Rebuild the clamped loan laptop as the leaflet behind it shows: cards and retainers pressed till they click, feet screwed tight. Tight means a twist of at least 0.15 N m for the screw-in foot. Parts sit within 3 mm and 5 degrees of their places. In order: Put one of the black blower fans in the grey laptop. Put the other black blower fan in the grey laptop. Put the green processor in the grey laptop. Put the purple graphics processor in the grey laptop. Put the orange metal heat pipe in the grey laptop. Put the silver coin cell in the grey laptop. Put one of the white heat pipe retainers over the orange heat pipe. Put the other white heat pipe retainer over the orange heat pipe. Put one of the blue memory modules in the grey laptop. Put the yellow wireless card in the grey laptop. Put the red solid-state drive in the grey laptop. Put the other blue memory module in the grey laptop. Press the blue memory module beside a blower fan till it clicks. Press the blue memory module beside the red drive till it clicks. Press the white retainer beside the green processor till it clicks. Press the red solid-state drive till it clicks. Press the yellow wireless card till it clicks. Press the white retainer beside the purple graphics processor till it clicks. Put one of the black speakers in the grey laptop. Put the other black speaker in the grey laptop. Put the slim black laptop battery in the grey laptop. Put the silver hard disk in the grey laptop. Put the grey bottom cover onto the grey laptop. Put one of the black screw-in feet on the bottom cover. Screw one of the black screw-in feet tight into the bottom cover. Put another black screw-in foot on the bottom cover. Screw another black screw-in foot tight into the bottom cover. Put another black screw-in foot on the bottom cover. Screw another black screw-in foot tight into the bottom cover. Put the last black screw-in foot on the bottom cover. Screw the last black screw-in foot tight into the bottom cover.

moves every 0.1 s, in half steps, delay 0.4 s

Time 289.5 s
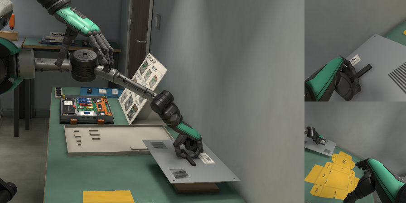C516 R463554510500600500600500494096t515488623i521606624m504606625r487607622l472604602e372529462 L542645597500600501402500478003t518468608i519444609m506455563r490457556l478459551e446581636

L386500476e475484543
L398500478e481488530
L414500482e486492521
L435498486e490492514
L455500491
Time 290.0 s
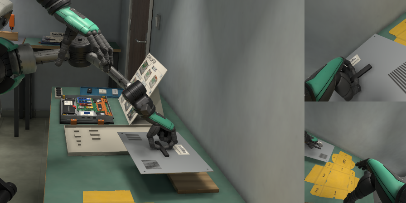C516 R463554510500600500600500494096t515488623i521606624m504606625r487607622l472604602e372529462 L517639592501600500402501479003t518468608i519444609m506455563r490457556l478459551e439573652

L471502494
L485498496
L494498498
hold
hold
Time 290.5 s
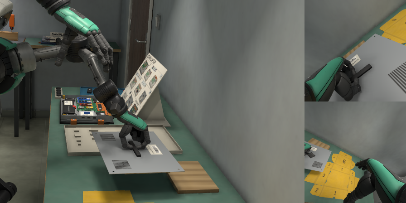C516 R462554510501600500600500494096t515488623i521606624m504606625r487607622l472604602e372529462 L497639588501600500402501479003t518468608i519444609m506455563r490457556l478459551e436570658

Lt500480485i505523481l500499500
hold
hold
B499501500
B498504500
B495509500
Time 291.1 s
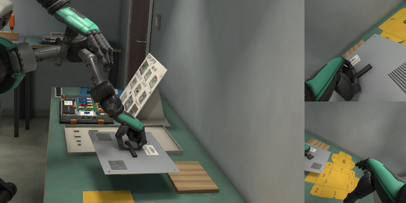C516 R463554510501600500600499494096t515488623i521606624m504606625r487607622l472604602e372529462 L494640587500600500402501479003t518467608i519444609m506455563r490457556l478459551e435570658

B492514500
B489519500
B487523500
B484527500
B482531500
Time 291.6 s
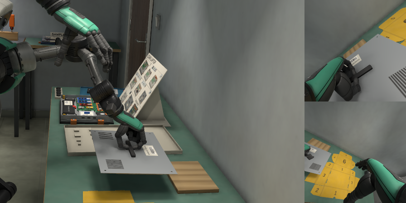C516 R462554511500600500600500494096t515488623i521606624m504606625r487607622l472604602e371529463 L494640589500600501402500479003t518467608i519443609m506455563r490457556l478458551e434571660

B480535500
B479538500
B477541500
B475544500
B474546499
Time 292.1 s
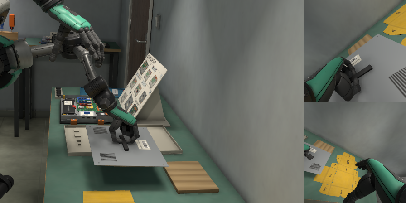C516 R455554525500600500600500494096t515488623i521606624m504606625r487607622l472604602e364529477 L487640602500600501402500479003t518467608i519443609m506455563r490457556l478458551e428571673

B473548499
B472549500
B471550500
B471550500
B472550500
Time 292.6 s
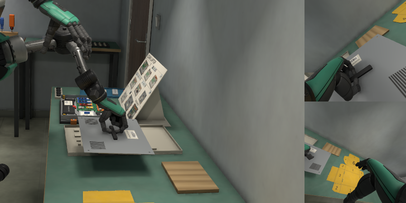C516 R444554548500600500600500494096t515488623i521606624m504606625r487607622l472604602e353529500 L476640626500600501402500479003t518467608i519443609m506455563r490457556l478458551e417571696

B472549500
B473548500
B473547500
B475545500
B476542500
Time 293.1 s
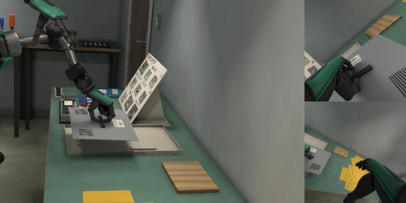C516 R431554573501600500600500494096t515488623i521606624m504606625r487607622l472604602e339529528 L463640651500600500402500479003t518467608i519443609m506455563r490457556l478458551e403571724

B477539500
B479537500
B481533500
B484529500
B486525500
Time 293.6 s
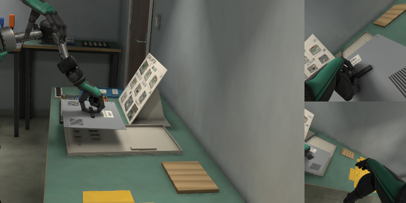C516 R418554602501600500600499494096t515488623i521606624m504606625r487607622l472604602e327529553 L450640679501600500402501479003t518467608i519443609m506455563r490457556l478458551e391571749

B489521499
B491516500
B493511500
B496506500
hold
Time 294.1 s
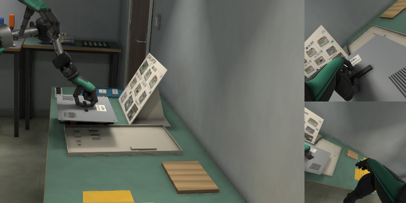C516 R409554619501600500600499494096t515488623i521606624m504606625r487607622l472604602e319529571 L441640697501600500402501479003t518467608i519443609m506455563r490457556l478458551e382571767

hold
hold
hold
hold
hold
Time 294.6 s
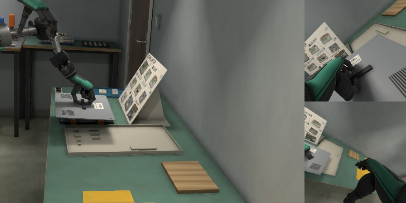C516 R406554625501600500600499493096t515488623i521606624m504606625r487607622l472604602e316529576 L438639702501600500402501479003t518467608i519443609m506455563r490457556l478458551e380571773

hold
hold
L496498505500502500500
L490498514500504500500
L488498520500512500500
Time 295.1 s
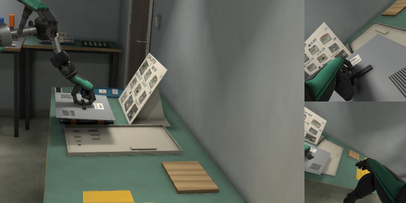C516 R407554624501600500600499494096t515488623i521606624m504606625r487607622l472604602e316529576 L438640702500600500402501479003t518467608i519443609m506455563r490457556l478458551e380571772

L488498521500520500500
L485498525500530500500
L482498528500536500500
L481498530500542500500
L481496530500546500500e448506552
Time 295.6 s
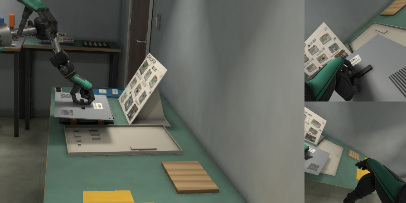C516 R407554624500600500600500494096t515488623i521606624m504606625r487607622l472604602e316529576 L437640703500600500402500481003t518467608i519443609m506455563r490457556l478458551e378571776

L481496530498546499500e451508542
L484498529498546499500e452506538
L484500527500546500500e458510532
L487498525500548500500
L486500527500548500500
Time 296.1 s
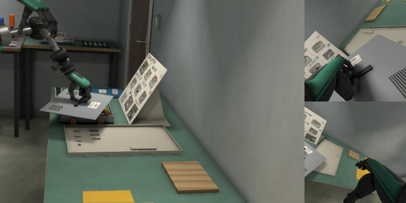C516 R407554624500600500600500494096t515488623i521606624m504606625r487607622l472604602e316529576 L433640711500600501402500518003t518467608i519443609m506455563r490457556l478458551e367573788

L490496526500546500500
L490496526500546500500
L490498526500548500500
L492500527500548500500
L495498526500548500500
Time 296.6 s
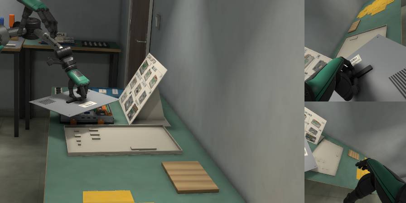C516 R407554624500600500600500493096t515488623i521606624m504606625r487607622l472604602e316529576 L429640719501600500418500557003t517467608i519443609m506455563r490457556l478458551e355576797

L497498526500548500500t500480486
L497498526500546500500
L497498524500546500500e515496492
L499498525500548500500
L501498525500548500500i505524479
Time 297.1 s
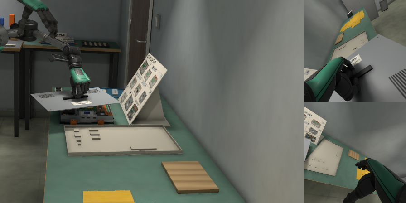C516 R407554624501600500600499493096t515488623i521606624m504606625r487607622l472604602e316529576 L427640726500600500450500586003t517467608i519443609m506455563r490457556l478458551e352579799

L501502525502548501500
L503500526502546499500
L505498526500546500500
L505498526500546500500
L505498526500546500500e534496476
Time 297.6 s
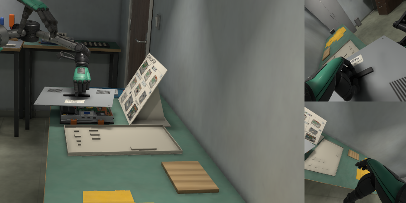C516 R407554624501600500600499493096t515488623i521606624m504606625r487607622l472604602e316528576 L426640733500600500491500600003t516467608i519443610m506455563r490457556l478458551e356579797

L507498527500546500500e534494474
L509498527502548501500e533498472
L509498527502548501500e533500470
L507498527502546501500e531496469
L507502527500546500500
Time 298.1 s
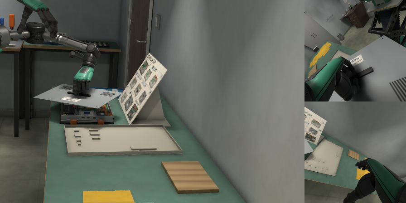C516 R407554624501600500600499493096t515488623i521606624m504606625r487607622l472604602e316528576 L427640740500600500533500594003t516467608i519443610m506455563r490457556l478458551e363580792

L509504527500546500500
L508508529502546501500
L508510529502546499500
L509516527501546498500
L508522523500544500500
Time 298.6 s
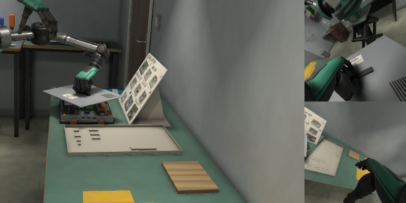C516 R407554624501600500600499494096t515488623i521606624m504606625r487607622l472604602e316529576 L430640747500600499570500571003t516467608i519443610m506455563r490457556l478458551e372580784

L504526516502538501500
L504526509502532501500e514502479
L502524507500522500500
L501522502501514498500
L499516502
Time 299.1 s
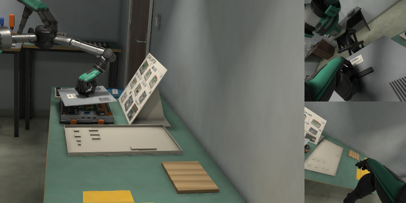C516 R407554624501600500600499493096t515488623i521606624m504606625r487607622l472604602e316529576 L432644755500600499593500536003t516467608i519443610m506455563r490457556l478458551e378582777

L498508499
L498502499
Lt503481487
L500498500
hold
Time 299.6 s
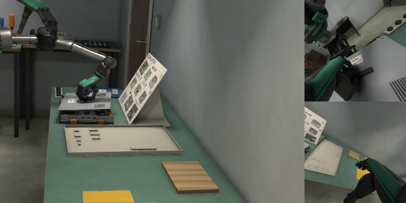C516 R407554624500600500600500493096t515488623i521606624m504606625r487607622l472604602e316529576 L433651756500600500598500518003t516467608i519443610m506455563r490457556l478458551e381584774

hold
L500500500500498500500
L498502499501498502500
L498502499501496504500
L499502498503492505500
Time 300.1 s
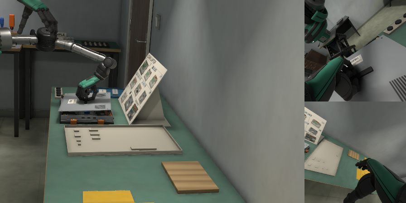C516 R407554624501600500600500493096t515488623i521606624m504606625r487607622l472604602e316529576 L433651756500600500598500519003t516467608i519443609m506455563r490457556l478458551e381584774

L499504498502492507500
L498504499502492507500
L498504499501492504500
L498502499501494504500
L500502500501496504500
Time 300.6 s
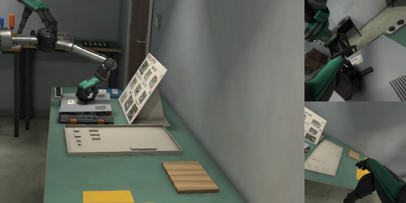C516 R407554624500600500600500493096t515488623i521606624m504606625r487607622l472604602e316529576 L433652756497600501597502522003t516467608i519443609m506455563r490457556l478458551e381585772

L500502500501496504500
L500504500501496502500
L499506498
L500506500
L500504500
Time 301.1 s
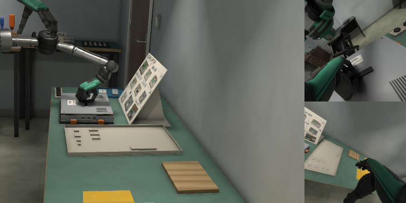C516 R407554624501600500600499493096t515488623i521606624m504606625r487607622l472604602e316529576 L432654756492600502596507528003t516467608i519443609m506455563r490457556l478458551e383587770

hold
hold
hold
hold
hold
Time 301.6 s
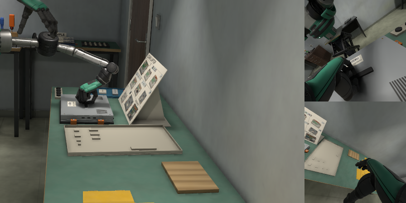C516 R407554624501600500600499493096t515488623i521606624m504606625r487607622l472604602e316529576 L432655756491600502595508530003t516467608i519443609m506455563r490457556l478458551e383589769

L500500500t501489494i502514491
Lt500500499i500501500
Lt500501500i500499500
Lt500502500i499498500
Lt500503500i500498500
Lt500503500i500497500
Lt500508500i499490499m500501504r500502504l501502503
Lt501509500i499492498m500502507l500501503
Li499495498m500502507r500502507l501502506
Lt501504499m500500506r500500504l500501504
Lm500500505r500500504l500500503
